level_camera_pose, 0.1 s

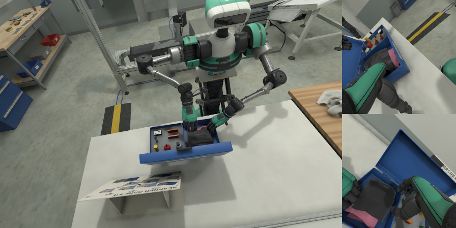R 18 760 501, -1 100 0, 11 0 -99, 42, tips 14 18 124, 21 75 125, 4 75 125, -13 76 122, -27 78 109. L 179 897 568, 9 100 -1, 99 -9 11, 96, tips 15 12 123, 21 -106 124, 3 -107 125, -13 -106 122, -28 -103 103. Base. Camera 1781, -11 78 61, 99 14 0
R504690375499600500511500401042t500500500i500500500m500500500r500500500l500500500 L545724392509600499599491511096t500500500i500500500m500500500r500500500l500500500 B500500500

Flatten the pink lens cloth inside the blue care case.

R504690375499600500511500401041r500500499 L545725393510599499599490510096t500500501m502500500l500499499
